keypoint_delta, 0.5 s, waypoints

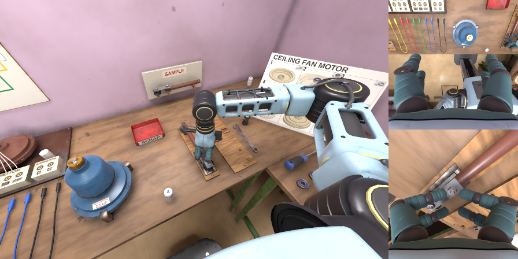R 48 475 320, 9 100 -3, 27 0 96, 18, tips 19 -17 108, 19 17 109, -19 16 109, -19 -16 109. L -370 58 144, 0 100 0, 91 0 42, 112, tips 19 66 131, 19 -66 131, -19 -66 131, -19 66 131. Base. Head -25 47. Camera 517, 0 73 68, 100 0 0

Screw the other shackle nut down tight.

R495500510538500542442500506t500500500i500500500m500500499r500500499 L500500500499500501499501501
